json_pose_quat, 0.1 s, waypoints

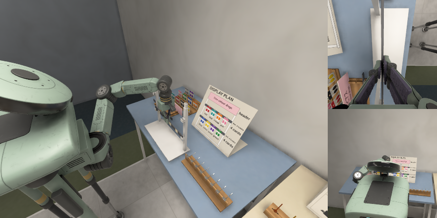R 646 64 152, 1 0 -100, -100 2 -1, 4. Base. Camera 310 -537 747, 37 71 -60, 86 -51 -7
{"arm": {"position": [0.646, 0.064, 0.152], "rotation": [0.004, -0.699, 0.715, -0.001], "gripper": 0.004}, "base": [0.000, 0.000, 0.000]}

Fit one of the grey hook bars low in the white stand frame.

{"arm": {"position": [0.646, 0.064, 0.148], "rotation": [0.005, -0.697, 0.717, 0.006], "gripper": 0.000}}
